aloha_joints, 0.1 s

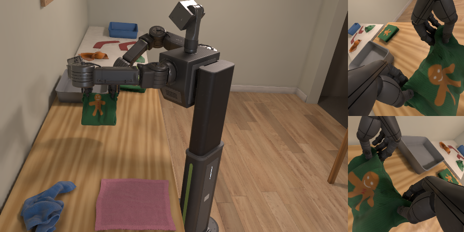R joints 104 -13 -109 91 -102 81 -49, 413 163 225, -12 13 -98, 91 -38 -16, 5, tips 15 34 103, 19 52 105, 3 50 105, -11 47 103, -24 46 92. L joints 95 61 -104 97 109 -58 -34, 503 254 225, -13 12 -98, -41 90 16, 4, tips 14 -36 102, 17 -53 106, 3 -52 105, -10 -47 103, -23 -48 91. Torso joints 799. Base. Camera -806 1260 964, 52 -72 -46, -77 -62 10
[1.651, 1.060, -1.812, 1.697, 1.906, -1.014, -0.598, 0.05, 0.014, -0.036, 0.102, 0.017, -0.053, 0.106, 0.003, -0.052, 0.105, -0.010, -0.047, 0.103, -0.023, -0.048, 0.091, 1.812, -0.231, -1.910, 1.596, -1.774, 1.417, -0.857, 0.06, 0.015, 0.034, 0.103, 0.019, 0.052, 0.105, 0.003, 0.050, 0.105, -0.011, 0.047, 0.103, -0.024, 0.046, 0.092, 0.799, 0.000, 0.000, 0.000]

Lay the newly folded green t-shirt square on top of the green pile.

[1.655, 1.045, -1.814, 1.697, 1.898, -1.014, -0.580, 0.00, 0.016, -0.055, 0.093, 0.017, -0.037, 0.100, 0.004, -0.045, 0.102, -0.010, -0.046, 0.102, -0.023, -0.047, 0.091, 1.814, -0.210, -1.911, 1.616, -1.778, 1.411, -0.853, 0.00, 0.016, 0.055, 0.093, 0.017, 0.037, 0.100, 0.003, 0.043, 0.102, -0.011, 0.045, 0.102, -0.023, 0.046, 0.092, 0.799, 0.006, -0.026, -0.008]
